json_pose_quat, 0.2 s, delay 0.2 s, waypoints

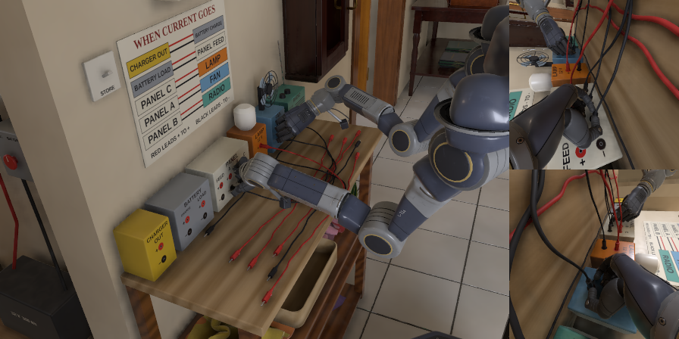R 664 -301 38, 77 -5 -64, 6 100 0, 8, tips 18 30 106, 18 64 108, 6 43 74, -10 41 66, -21 39 61. L 656 9 32, 73 5 -69, -6 100 0, 1, tips 19 -35 106, 20 -58 107, 6 -45 62, -10 -43 55, -22 -42 50. Base. Camera 61 919 757, 43 -74 -52, -88 -46 -7
{"right": {"position": [0.664, -0.301, 0.038], "rotation": [0.424, 0.026, 0.905, -0.014], "gripper": 0.008, "thumb": [0.018, 0.030, 0.106], "index": [0.018, 0.064, 0.108], "middle": [0.006, 0.043, 0.074], "ring": [-0.010, 0.041, 0.066], "little": [-0.021, 0.039, 0.061]}, "left": {"position": [0.656, 0.009, 0.032], "rotation": [0.396, -0.028, 0.918, 0.013], "gripper": 0.001, "thumb": [0.019, -0.035, 0.106], "index": [0.020, -0.058, 0.107], "middle": [0.006, -0.045, 0.062], "ring": [-0.010, -0.043, 0.055], "little": [-0.022, -0.042, 0.050]}, "base": [0.000, 0.000, 0.000]}

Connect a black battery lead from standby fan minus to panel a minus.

{"right": {"position": [0.653, -0.302, 0.038], "rotation": [0.398, 0.016, 0.917, -0.008], "thumb": [0.018, 0.030, 0.107], "index": [0.018, 0.063, 0.108], "ring": [-0.010, 0.040, 0.065], "little": [-0.021, 0.039, 0.060]}, "left": {"position": [0.660, 0.010, 0.031], "rotation": [0.398, -0.029, 0.917, 0.015], "gripper": 0.000, "thumb": [0.020, -0.055, 0.093], "index": [0.022, -0.040, 0.096], "middle": [0.006, -0.044, 0.063], "ring": [-0.011, -0.043, 0.055], "little": [-0.021, -0.041, 0.051]}}
